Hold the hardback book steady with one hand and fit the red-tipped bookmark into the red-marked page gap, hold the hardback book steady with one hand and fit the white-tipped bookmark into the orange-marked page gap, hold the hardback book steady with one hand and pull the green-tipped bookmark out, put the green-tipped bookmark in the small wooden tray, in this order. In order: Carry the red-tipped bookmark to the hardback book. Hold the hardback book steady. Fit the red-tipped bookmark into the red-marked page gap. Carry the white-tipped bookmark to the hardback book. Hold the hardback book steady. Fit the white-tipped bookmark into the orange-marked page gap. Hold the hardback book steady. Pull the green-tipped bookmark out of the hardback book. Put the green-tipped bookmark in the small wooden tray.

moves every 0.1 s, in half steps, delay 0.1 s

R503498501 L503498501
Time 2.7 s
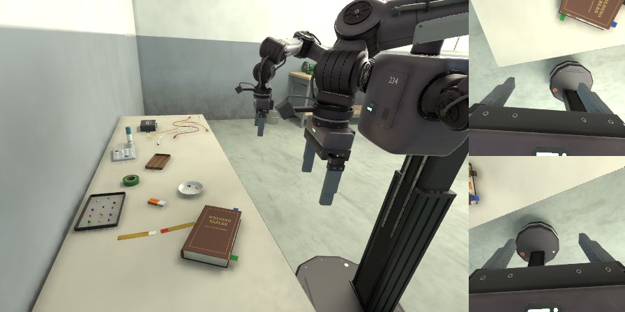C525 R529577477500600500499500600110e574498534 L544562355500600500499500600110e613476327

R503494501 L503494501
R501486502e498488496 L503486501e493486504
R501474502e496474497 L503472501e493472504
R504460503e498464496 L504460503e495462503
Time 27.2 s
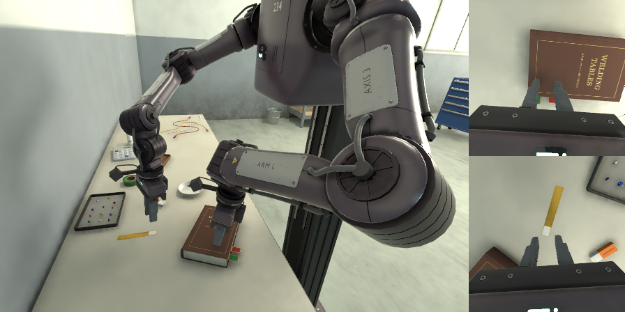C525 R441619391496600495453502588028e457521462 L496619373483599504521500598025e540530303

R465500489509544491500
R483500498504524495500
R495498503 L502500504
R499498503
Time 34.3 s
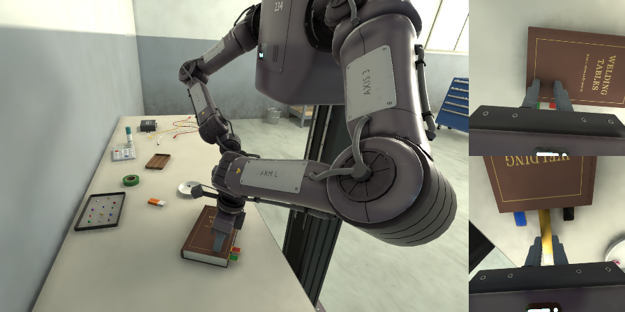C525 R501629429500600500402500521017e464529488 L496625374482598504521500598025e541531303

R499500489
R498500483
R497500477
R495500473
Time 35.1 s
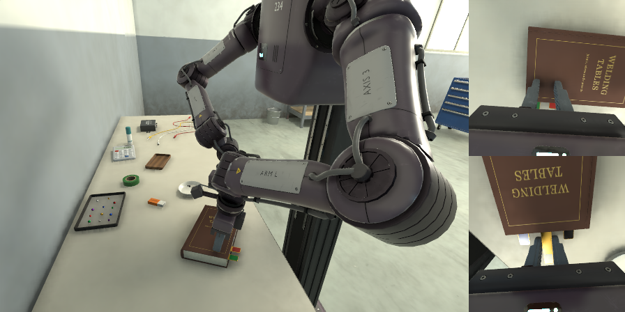C525 R500629420500600500402500521017e464532481 L496625374482598504521500598025e541531303

hold
hold
hold
R500500500498500501514
R500500500498500501508
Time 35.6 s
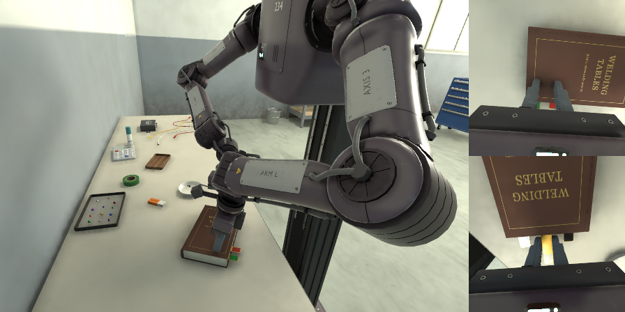C525 R499629419500600500402500521017e465532481 L496625374482598504521500598025e541531303

hold
hold
hold
hold
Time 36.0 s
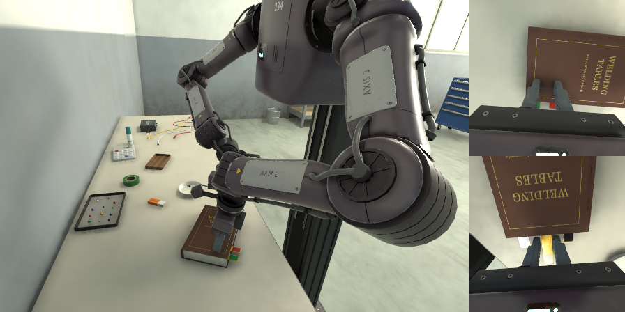C525 R499629419500600500402500521025e464532481 L496625374482598504521500598025e541531303

R503500505
R506502515
R508504528e497492520
R509504543e498488530
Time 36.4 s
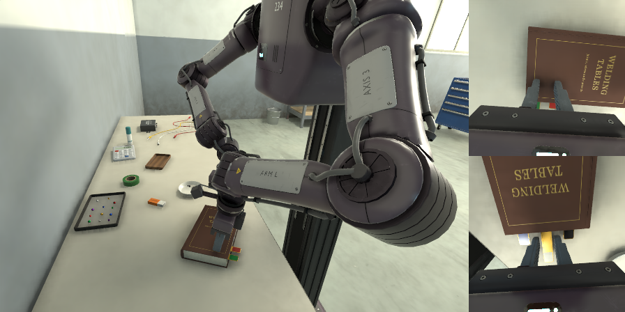C525 R500630422500600500402500521025e465532482 L496625374482598504521500598025e541531303

R509504543
R508504532
R506502520
hold
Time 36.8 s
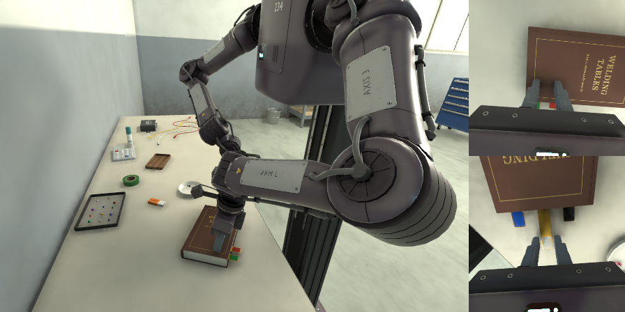C525 R502631429500600499402500521025e465529489 L496625374482598504521500598025e541531303

hold
R500500500
hold
R500500500500502500475
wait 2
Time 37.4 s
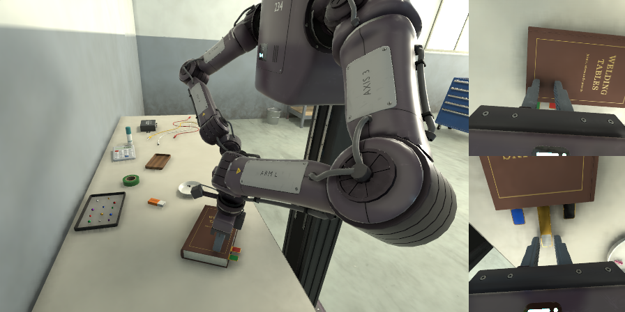C525 R502631430500600499402500522025e465529490 L496625374482598504521500598025e541531303

hold
hold
hold
R501500497
R498500492
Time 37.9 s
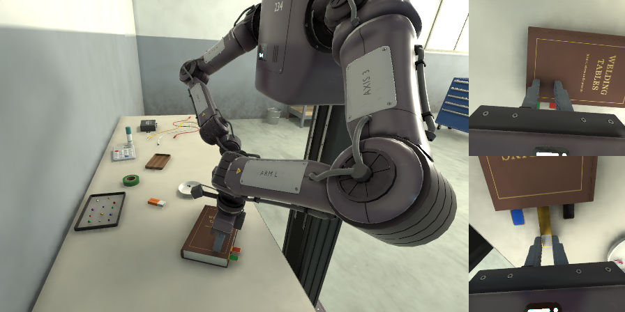C525 R502631430500600499402500522017e465529490 L496625374482598504521500598025e541531303

R495500482
R494500471
R494500463
R493500461
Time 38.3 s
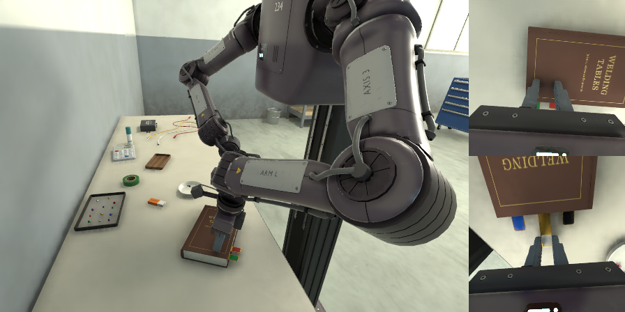C525 R501631427500600500402500522017e465530487 L496625374482598504521500598025e541531303

R495500464
R494500471
R496500479
R496500484
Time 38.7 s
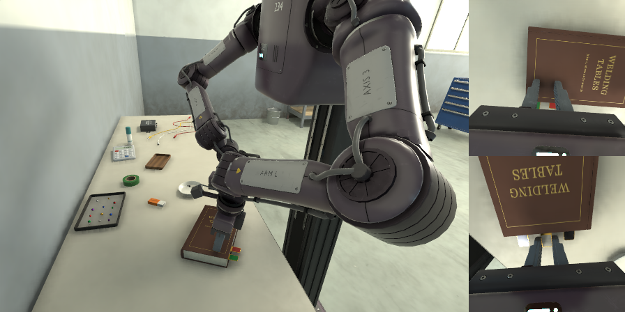C525 R500631420500600500402500522017e465532481 L496625374482598504521500598025e541531303

R498500488
hold
R499500494498500501500
hold
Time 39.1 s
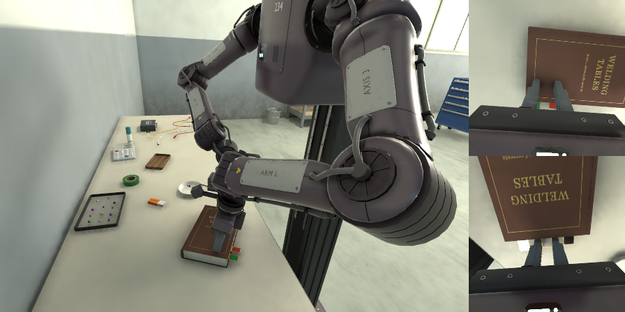C525 R499631419500600500402500522017e465533480 L496625374482598504521500598025e541531303

hold
R499500494498500501514
R499500494498500501508
hold
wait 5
